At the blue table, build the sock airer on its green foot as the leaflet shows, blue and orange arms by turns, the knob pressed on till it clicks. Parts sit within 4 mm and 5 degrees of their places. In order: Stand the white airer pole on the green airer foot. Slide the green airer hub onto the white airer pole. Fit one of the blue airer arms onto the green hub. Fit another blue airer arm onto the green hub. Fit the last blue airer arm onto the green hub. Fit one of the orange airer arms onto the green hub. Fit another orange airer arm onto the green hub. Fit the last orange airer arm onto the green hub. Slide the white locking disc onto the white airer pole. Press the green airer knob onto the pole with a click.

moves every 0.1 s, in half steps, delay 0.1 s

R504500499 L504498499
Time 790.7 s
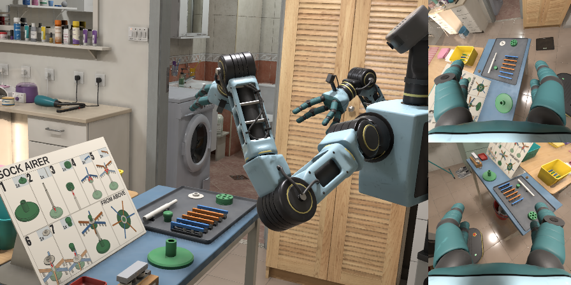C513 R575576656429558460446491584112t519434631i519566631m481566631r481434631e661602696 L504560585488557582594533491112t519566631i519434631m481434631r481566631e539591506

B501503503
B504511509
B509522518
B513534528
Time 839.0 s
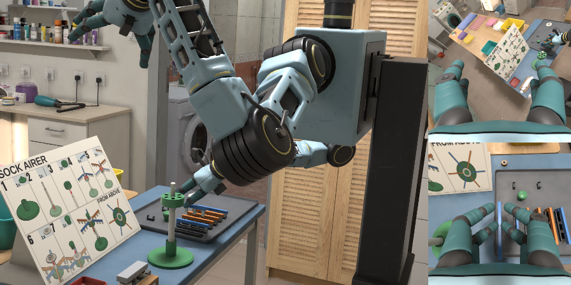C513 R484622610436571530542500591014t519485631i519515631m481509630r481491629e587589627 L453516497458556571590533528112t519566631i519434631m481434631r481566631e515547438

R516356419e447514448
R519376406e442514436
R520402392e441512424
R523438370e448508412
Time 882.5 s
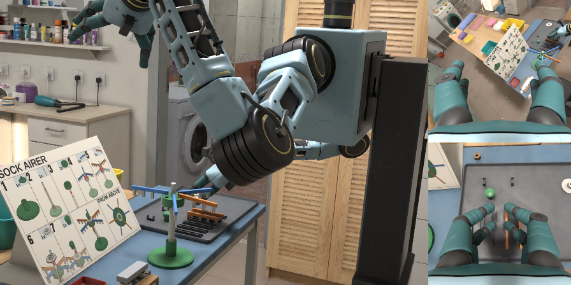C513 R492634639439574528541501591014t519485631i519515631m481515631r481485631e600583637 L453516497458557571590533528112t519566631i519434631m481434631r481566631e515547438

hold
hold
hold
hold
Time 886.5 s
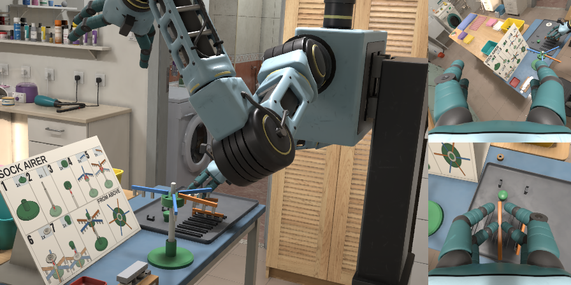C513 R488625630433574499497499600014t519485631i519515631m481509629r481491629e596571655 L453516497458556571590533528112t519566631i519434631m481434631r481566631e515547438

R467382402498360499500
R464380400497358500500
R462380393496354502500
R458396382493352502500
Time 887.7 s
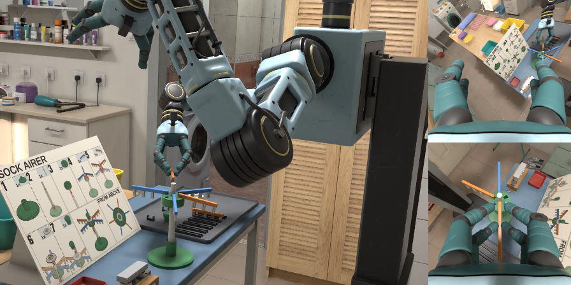C513 R476600588509574433401500487014t519485631i519515631m481509629r481491629e544561648 L453516497458556571590533528112t519566631i519434631m481434631r481566631e515547438

R502500501500500500500
R500500500
hold
hold
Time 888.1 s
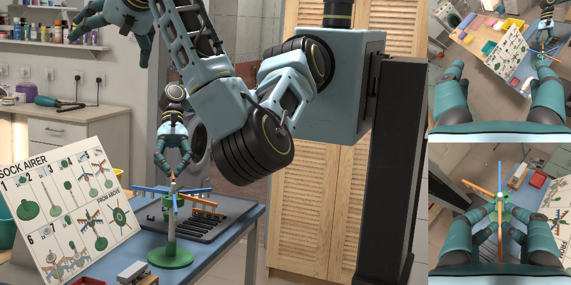C513 R476600588509574433401500487014t519485631i519515631m481509629r481491629e544561647 L453516497458557571590533528112t519566631i519434631m481434631r481566631e515547438

hold
hold
hold
hold
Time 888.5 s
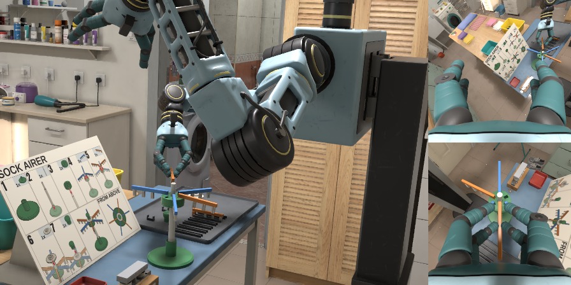C513 R476600589509574433401500487014t519485631i519515631m481509629r481491629e544561647 L453516497458556571590533528112t519566631i519434631m481434631r481566631e515547438

R504502498
R505506497
R505512497
R505516497
R504520498
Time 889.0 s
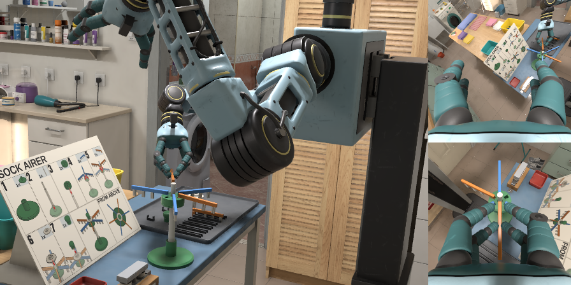C513 R476601588509574433401500487014t519485631i519515631m481509629r481491629e544562647 L453516497458556571590533528112t519566631i519434631m481434631r481566631e515547438

R504522498
R504522501
R504524501
R503520503
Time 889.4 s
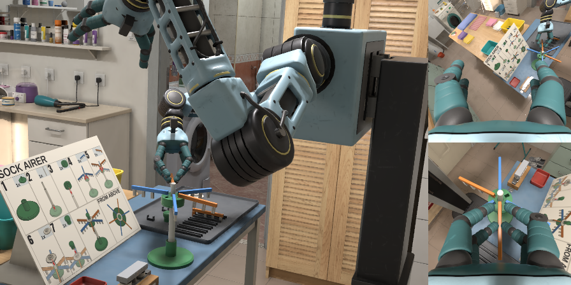C513 R476605588509574433401500487014t519485631i519515631m481509629r481491629e545563646 L453516497458557571590533528112t519566631i519434631m481434631r481566631e515547438

R502516501
hold
hold
hold
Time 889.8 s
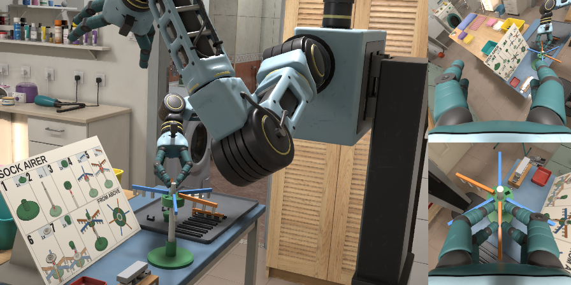C513 R476607588509574433401500487014t519485631i519515631m481509629r481491629e545564646 L453516497458557571590533528112t519566631i519434631m481434631r481566631e515547438

hold
R507498501500506500500
R512498502500516500500
R519500503500532500500
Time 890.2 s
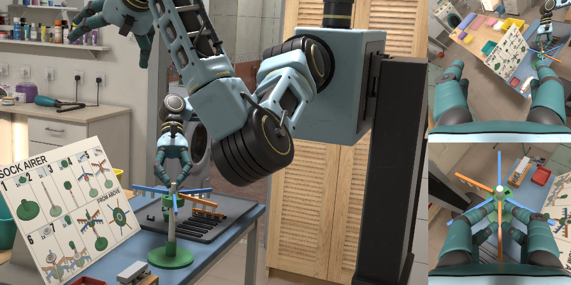C513 R476607588508574433401500489014t519485631i519515631m481509629r481491629e546564646 L453516497458556571590533528112t519566631i519434631m481434631r481566631e515547438

R527500502500548500500
R538500498500568500500
R546500492500586500500
R550498484499600502500
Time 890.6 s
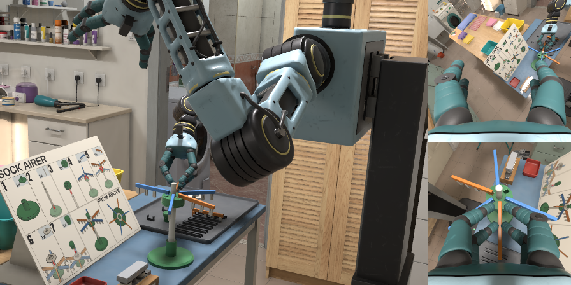C513 R480608588487575435402500521014t519485631i519515631m481509629r481491629e558567653 L453516497458556571590533527112t519566631i519434631m481434631r481566631e515547438

R552498476499608502500
R550496466496612502500
R545494459496614502500
R537492453495614503500
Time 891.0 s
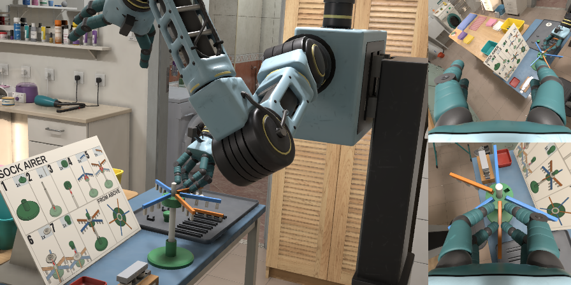C513 R487608584454576454429500571014t519485631i519515631m481509629r481491629e574572654 L453516497458556571590533527112t519566631i519434631m481434631r481566631e515547438

R528492451497616503500
R518494450499618504500
R513494451500618503500
R506494453500614503500e487568322
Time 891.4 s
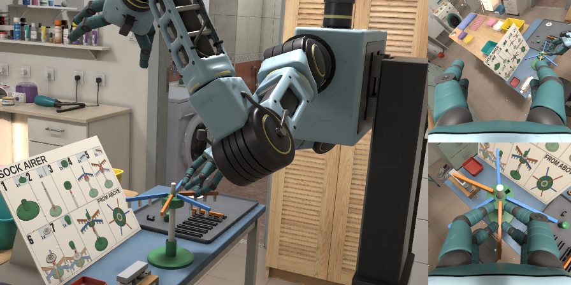C513 R490608577435575487481500598014t519485631i519515631m481509629r481491629e579586635 L453516497458557571590533528112t519566631i519434631m481434631r481566631e515547438

R502494454500604503500e472546331
R498494462502588501500e466524354
R496496468502572501500e474512369
R496496476500552500500e486502395
